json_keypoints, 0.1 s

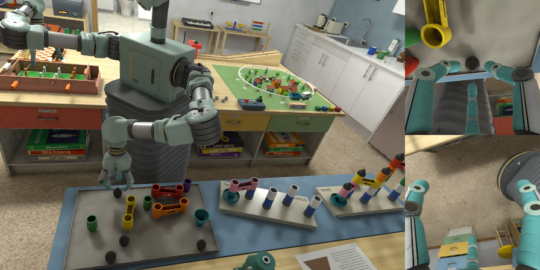R 164 -588 248, 0 0 -100, 0 100 0, 142, tips 0 -82 147, 71 41 147, -71 41 147. L 422 172 71, 0 0 -100, 92 -39 0, 44, tips 0 30 147, 26 -15 147, -26 -15 147. Base. Camera 906 669 777, -76 -33 -55, -50 85 17
{"right": {"points": [164.4, -588.6, 367.7, 164.1, -669.5, 247.7, 164.1, -507.4, 247.7], "thumb": [0.0, -81.8, 146.7], "index": [70.7, 40.8, 146.7], "middle": [-70.7, 40.8, 146.7]}, "left": {"points": [421.4, 172.2, 190.9, 451.4, 159.9, 70.9, 392.1, 185.0, 70.9], "thumb": [0.0, 30.4, 146.7], "index": [26.1, -15.0, 146.7], "middle": [-25.9, -15.3, 147.1]}, "base": [0.0, 0.0, 0.000]}

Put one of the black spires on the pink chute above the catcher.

{"right": {"points": [164.7, -588.6, 367.7, 164.4, -669.6, 247.7, 164.4, -507.5, 247.7]}, "left": {"points": [421.1, 172.3, 162.5, 450.3, 160.6, 42.6, 392.7, 184.8, 42.5], "thumb": [0.0, 28.0, 146.7], "index": [24.1, -14.1, 146.7], "middle": [-23.9, -13.9, 147.0]}, "base": [-0.1, 0.1, 0.000]}
